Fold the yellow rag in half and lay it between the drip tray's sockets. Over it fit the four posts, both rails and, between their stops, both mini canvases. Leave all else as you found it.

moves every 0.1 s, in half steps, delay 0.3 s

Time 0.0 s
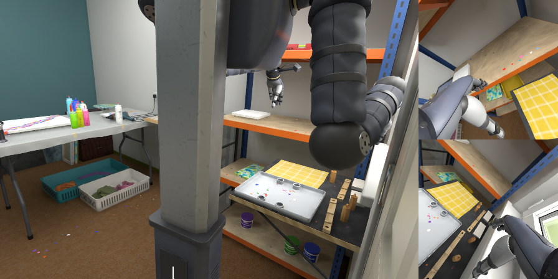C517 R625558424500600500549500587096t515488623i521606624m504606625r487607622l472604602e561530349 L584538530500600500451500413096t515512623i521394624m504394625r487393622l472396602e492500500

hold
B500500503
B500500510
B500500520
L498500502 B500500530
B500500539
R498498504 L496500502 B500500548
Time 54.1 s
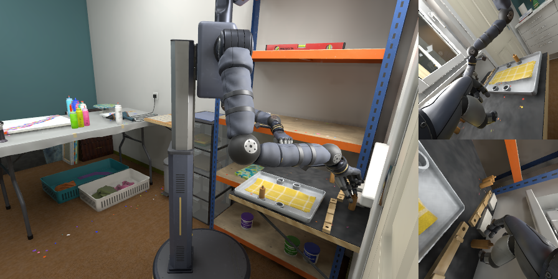C517 R637608438541587472561497579038t515520624i523573625m506573626r490540566l479539559e529555409 L592598512504590457491543590021t515478624i515428625m507457574r490460566l479461560e532551605

R498500500
Rt500504500i500497500m500495500
Rt500505500i500496500m500494500
Ri500496500
Rt500504500i500496500m500494500
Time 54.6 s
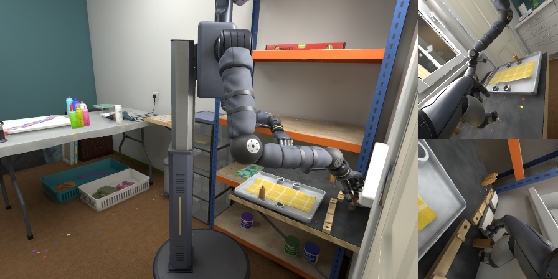C517 R638610437541587472561497579038t515520624i523573625m506573626r490540566l479539559e531555409 L592598512504590457491543590021t515478624i515428625m507457574r490460566l479461560e532551605

Rt500504500i500496500m500494500
Rt500504500i500496500m500494500
Rt500504500i500496500m500494499
Rt500504500i500496500m500494499
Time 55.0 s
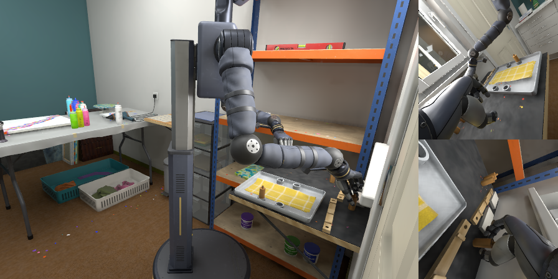C517 R638610437541587472561497579026t515526624i523568625m506566626r490540566l479539559e530555409 L592598512504590457491543590021t515478624i515428625m507457574r490460566l479461560e532551605

Rt499500500i500496500m500499500
Ri500496500
Ri500496500
Ri500495500
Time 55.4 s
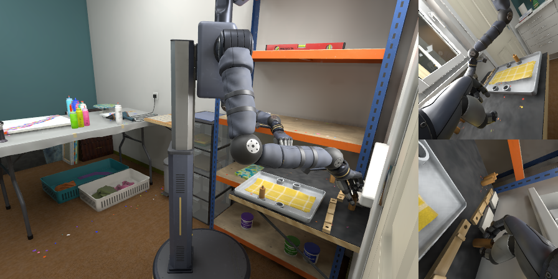C517 R638610437541587472561497579018t516528625i523563625m506560626r490540566l479539559e530555409 L592598512504590457491543590021t515478624i515428625m507457574r490460566l479461560e532551605

Rt500503499i500499500m500498499
Rt501510498i499498499m500495498r500500499
Rt502516496i499495498m500493497r500500497l500500497
Rt502519494i499492497m499491496l501500497
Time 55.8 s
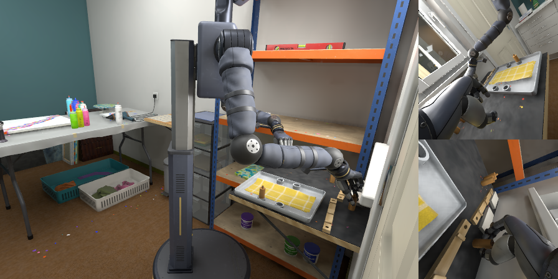C517 R638610437541587472561497579018t515527625i524559626m506561626r490540566l479539559e530555409 L592598512504590457491543590021t515478624i515428625m507457574r490460566l479461560e532551605

Rt501512497i499494498m499494498r500500497
Rr500500497l501501498
Rl501501498
Rm500494497r500500497l500500498
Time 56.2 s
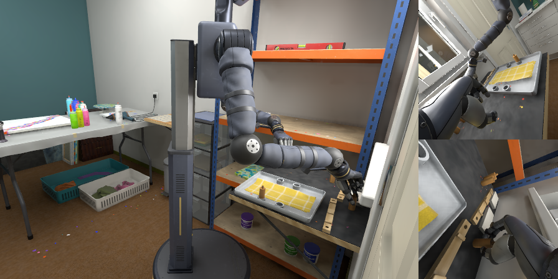C517 R638610437541587472561497579014t515530624i524560625m506560625r490540563l479539557e530555409 L592598512504590457491543590021t515478624i515428625m507457574r490460566l479461560e532551605

Rr500500497l500500498
R500496502
R493478505r499501498l500501498
R483458508
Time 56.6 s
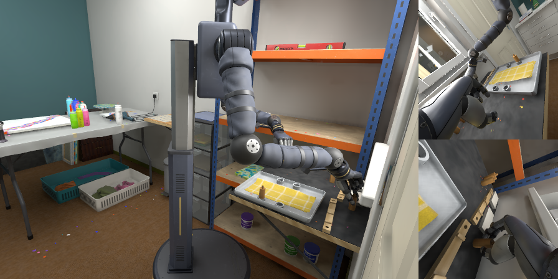C517 R638610437541587472561497579015t515530624i523560625m506559625r491540560l479540554e530555409 L592598512504590457491543590021t515478624i515428625m507457574r490460566l479461560e532551605

R459444509
R434440510m500495498r500501499l500501499e437494486
R411458503t501512497i499493498e417490486
R398484496498500500500t501514496i499492497m500494497r500501499l500501499
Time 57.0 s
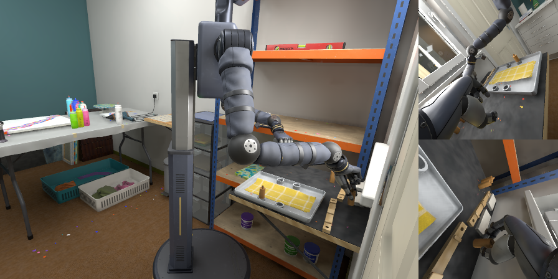C517 R636604439541587472561496579015t515530624i523560625m506559625r490541558l479541552e529555408 L592598512504590457491543590021t515478624i515428625m507457574r490460566l479461560e532551605

R390498493t501516495m500493497r500501499
R390500493t501517495i498491497m500492497
R390502491r500502499
R390502491500500500500e396450497
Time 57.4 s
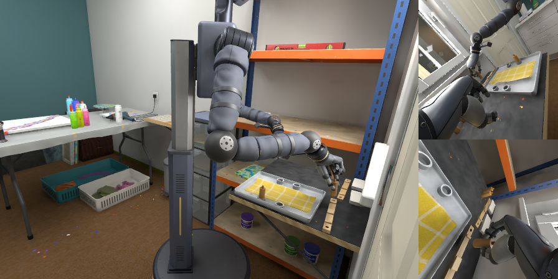C517 R616597439542586472561497579015t515530624i524560625m506559625r490542557l478542551e512552405 L592598512504590457491543590021t515478624i515428625m507457574r490460566l479461560e532551605

R392500493e397442504
R392502493e403436504
R398510492e415434506
R410518493e432442510
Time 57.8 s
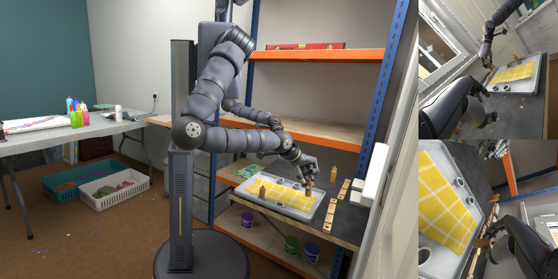C517 R592597436542586472561496579014t515530624i523560625m506559625r490543556l478542551e489543402 L592598512504590457491543590021t515478624i515428625m507457574r490460566l479461560e532551605

R444530495t501514496i499493497m500494497e463468510
R476540497t500511497i499494498m500495498e491498507
R496528500e503508504
Re502504502
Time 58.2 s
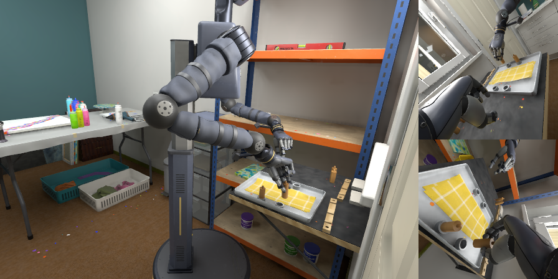C517 R571599435542586472561496579014t515530624i523560625m506559625r490543556l478542551e470529403 L592598512504590457491543590021t515478624i515428625m507457574r490460566l479461560e532551605

hold
hold
hold
hold
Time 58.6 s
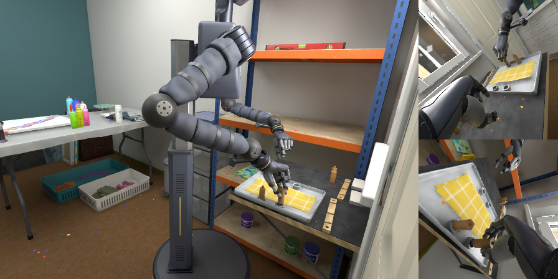C517 R570604434542586472561497579015t515530624i523560625m507560626r490543556l478542551e469529404 L592598512504590457491543590021t515478624i515428625m507457574r490460566l479461560e532551605

R500500500502500502500
R500500498504500502500
R500502498506500503500
R498502498505500505500
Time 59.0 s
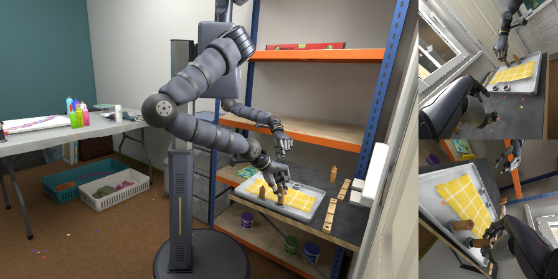C517 R570604434541587472561497579015t515530624i523560625m507560626r490543556l478542551e469529404 L592598512504590457491543590021t515478624i515428625m507457574r490460566l479461560e532551605

R498500498505500505500
R500502498506500503500
R500508500
R500512500
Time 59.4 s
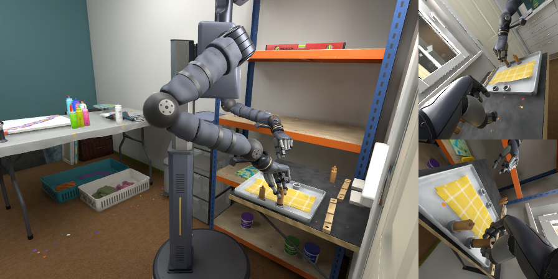C517 R570604434539589475561495579015t515530624i523560625m507560626r490543556l478542551e471528401 L592598512504590457491543590021t515478624i515428625m507457574r490460566l479461560e532551605

R500514500
R500514500
R500514500
R500514500
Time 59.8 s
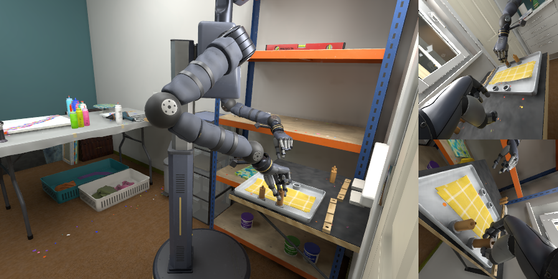C517 R570606434538590477561494579015t515530624i523560625m507560626r490543556l478542551e473527399 L592598512504590457491543590021t515478624i515428625m507457574r490460566l479461560e532551605

hold
hold
hold
Rt501506499i500497499m500497499
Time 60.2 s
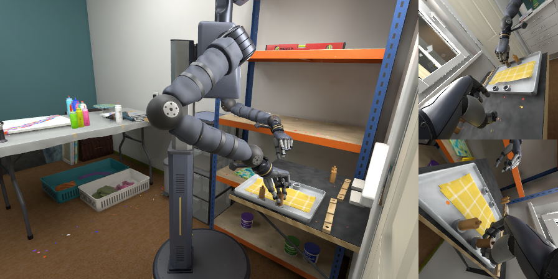C517 R570609434538589477561494579015t515530624i523560625m507560626r490543556l478542551e474529399 L592598512504590457491543590021t515478624i515428625m507457574r490460566l479461560e532551605

Rt499500500i500499500m500499500
Rt500499500i500502500m500502500
Rt500498500i500503500m500503500
Rt500497500i500504500m500504500
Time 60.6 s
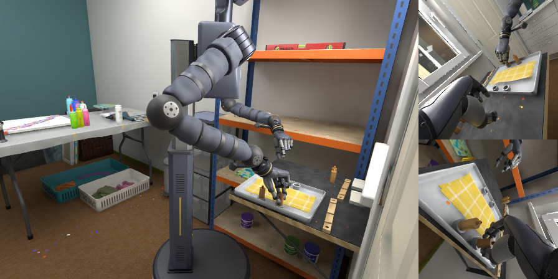C517 R570609434538589477561494579016t515529624i524560625m507560626r490543556l478542551e474529399 L592598512504590457491543590021t515478624i515428625m507457574r490460566l479461560e532551605

Rt500492500i500509500m500510500r500499502l500499501
Ri500510500m500511500r500496504l501498505
Rt501495500r500499505l500499503
Rr500499503l501498506
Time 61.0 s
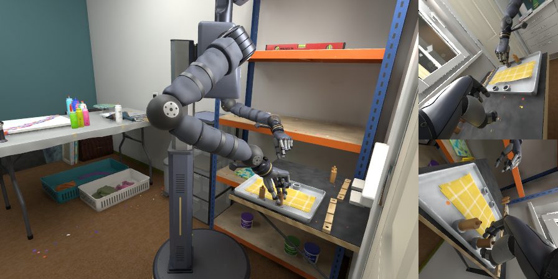C517 R570609434538590477561494579022t514526625i524564625m507563626r490543556l478542551e474529399 L592598512504590457491543590021t515478624i515428625m507457574r490460566l479461560e532551605

Rr500501504
hold
Rr500501503l500500502
R500490500r500500502
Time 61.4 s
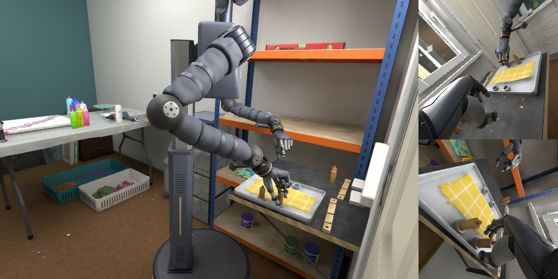C517 R570609434538590477561494579038t515520625i524573625m507573626r490541561l479540556e474529399 L592598512504590457491543590021t515478624i515428625m507457574r490460566l479461560e532551605

R500470500l500500501
R507446505502502502500
R522428515504506502500r500499501
R545436532506512503500
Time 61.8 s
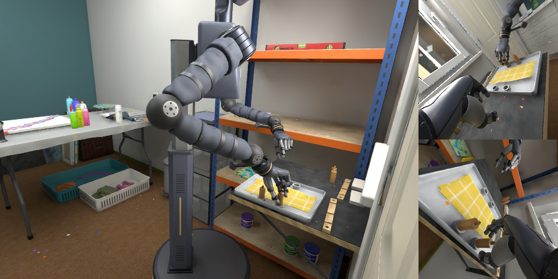C517 R570608434538590477561494579038t515520625i524573625m507573626r490542564l479539559e473528399 L592598512504590457491543590021t515478624i515428625m507457574r490460566l479461560e532551605

R569464549509520505500
R584488558511524507500r500500501e551614595
R587496561513526508500
R587498561513526508500
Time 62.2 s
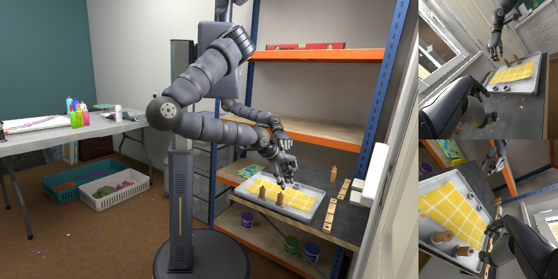C517 R576595439535591478566493575038t515520625i524573625m507573626r490541565l479539559e473530401 L592598512504590457491543590021t515478624i515428625m507457574r490460566l479461560e532551605

R587500561513526508500
R587500561513526506500e595558568
R585498561513526506500e603542535
R586498559513524508500e607530517
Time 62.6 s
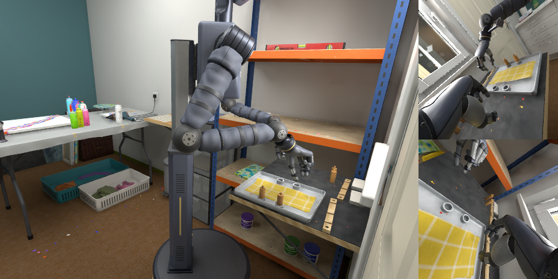C517 R595594452525595481580491559038t515520625i524573625m507573626r490541566l479539559e486553422 L592598512504590457491543590021t515478624i515428625m507457574r490460566l479461560e532551605

R586498559513524508500e611520515
R588498559513526506500e611510513
R585500561513526506500e611504513
R585500561513526506500e611496515
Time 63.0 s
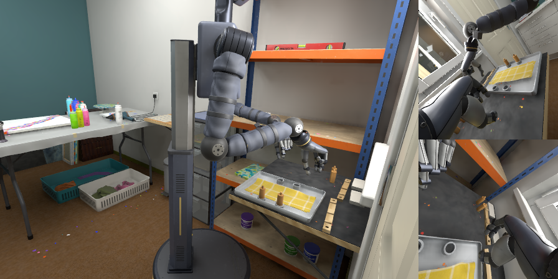C517 R613594466516598486590491542038t515520625i524573625m507574626r490541566l479539559e508563433 L592598512504590457491543590021t515478624i515428625m507457574r490460566l479461560e532551605

R586498559513526508500e613486518
R584500556513526508500e611476517
R584502558513526506500e607470519
R567512546510520503500e585470514
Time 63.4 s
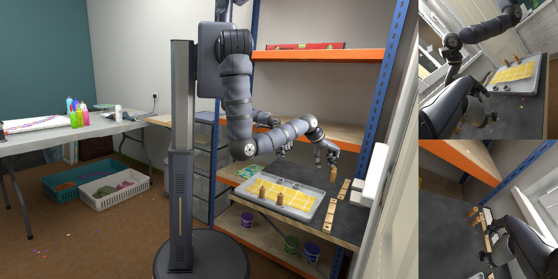C517 R631594480509599493597493523038t515520625i524573625m507574626r490541566l479539559e532564437 L592598512504590457491543590021t515478624i515428625m507457574r490460566l479461560e532551605

R539526527506512503500e550478500
R513528510e521490492
R502516500
hold
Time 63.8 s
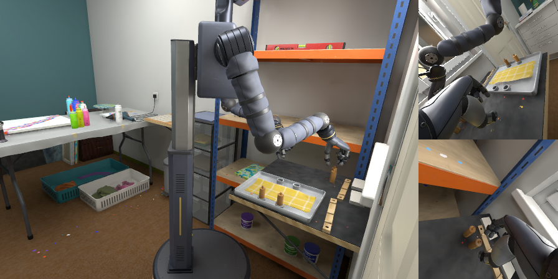C517 R647596491504600499600497506038t515520625i524573625m507574626r490541566l479539559e555558442 L592598512504590457491543590021t515478624i515428625m507457574r490460566l479461560e532551605

hold
hold
hold
hold
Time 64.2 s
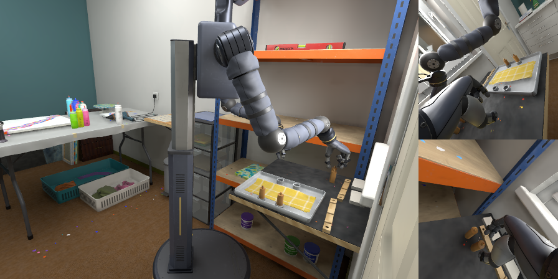C517 R648599492503600500600497505038t515520625i524573625m507574626r490541566l479539559e558557441 L592598512504590457491543590021t515478624i515428625m507457574r490460566l479461560e532551605

R500512498t500505500i500496500m500494499e505496491
R502526498t500506500i500495500e508492483
R502534498502502498500i500495500m500494500e505496489
R500536498t500505500i500495500m500495500
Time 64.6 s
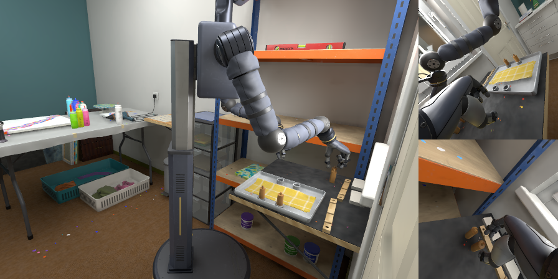C517 R648600492503600500600497505038t515520625i524573625m507573626r490541566l479539559e558557441 L592598512504590457491543590021t515478624i515428625m507457574r490460566l479461560e532551605

R500534500500500500500t500504500i500495500m500495500
R500528502t500505500i500495500m500494500
R500516500t500505500i500495500m500495500
Rt500505500i500495500m500495500
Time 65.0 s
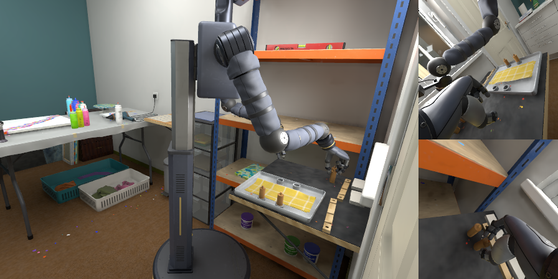C517 R648607491504600501600496504024t515527625i524567625m507566625r490541566l479539559e559556439 L592598512504590457491543590021t515478624i515428625m507457574r490460566l479461560e532551605

Rt499500500i500495500m500500499
Rt500504499i500499500m500498499
Rt501511497i499497499m499495498r500500498l500500498
Rt502518494i499495497m499492497r500500497l501500497
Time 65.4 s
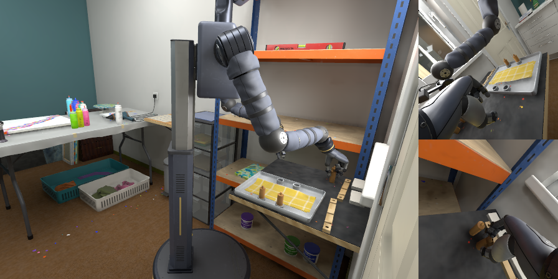C517 R648610491504600501600496505016t515530625i524561626m507561626r490541566l479539559e558556440 L592598512504590457491543590021t515478624i515428625m507457574r490460566l479461560e532551605

Rt501514496i499495498m499493498
Ri499493498m500492497r500500497l501501497
R500496500r500500497
R498476500i498492498l500500498
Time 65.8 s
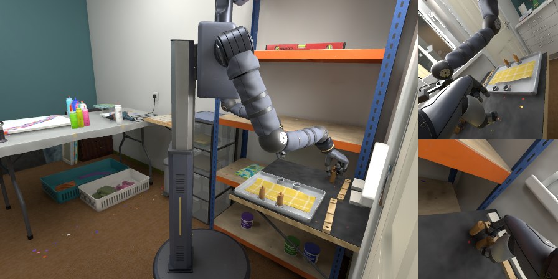C517 R648610491504600501600496505014t515532624i524561625m506561625r490541564l479539557e558556440 L592598512504590457491543590021t515478624i515428625m507457574r490460566l479461560e532551605

R490458499t501514496r499500497l500500498
R454458494l500500498
R417468490r500501497l500501498
R397482488t501516495i499492497m500492497r500501497l500501498
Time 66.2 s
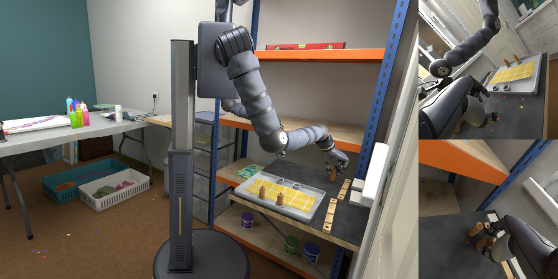C517 R648607491504600501600496505014t515532624i524561626m506561625r491540561l479540555e558556439 L592598512504590457491543590021t515478624i515428625m507457574r490460566l479461560e532551605

R389492487t501517494i499491496m499491496e423516456
R387498486r500501498l500501499e421510456
R387500486i498491497l500501499e418506460
R387500488r500501499e416502464
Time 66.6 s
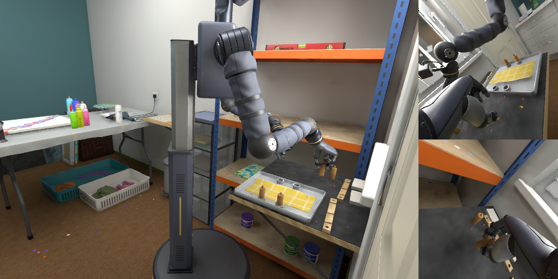C517 R630601489504600501600496505014t515532624i524561625m506561626r490541557l479541552e548560432 L592598512504590457491543590021t515478624i515428625m507457574r490460566l479461560e532551605

R387498488e418496464
R389496487e417490466
R397500488e421486468
R425516491e442486479
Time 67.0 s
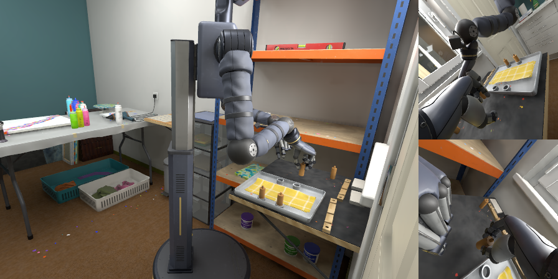C517 R606600486504600501600496505013t515532624i524561625m505560625r490542556l478542551e530561423 L592598512504590457491544590021t515478624i515428625m507457574r490460566l479461560e532551605

R456528495e467490488
R482520498
R496508500500500502500
hold
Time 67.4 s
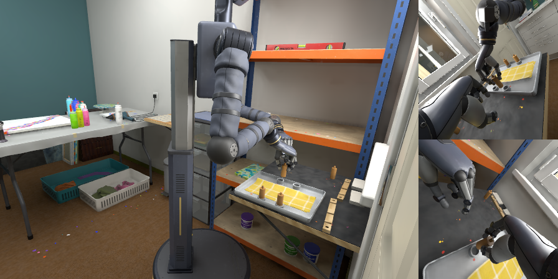C517 R587602483504600501600496504013t515532624i524561625m505560625r490542556l478542551e514558416 L592598512504590457491543590021t515478624i515428625m507457574r490460566l479461560e532551605

hold
hold
R500506500
R498514500498500500500
R498518500
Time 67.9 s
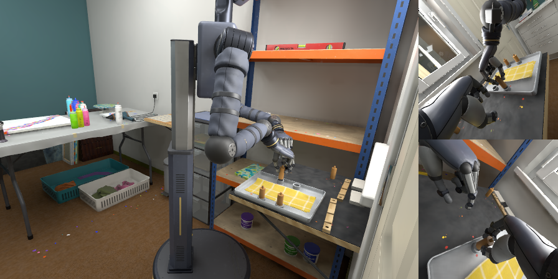C517 R585604483503600501600497505013t515532624i524561625m505560625r490542556l478542551e512558415 L592598512504590457491543590021t515478624i515428625m507457574r490460566l479461560e532551605

R500516500
R500516500
R500514500
R500508500
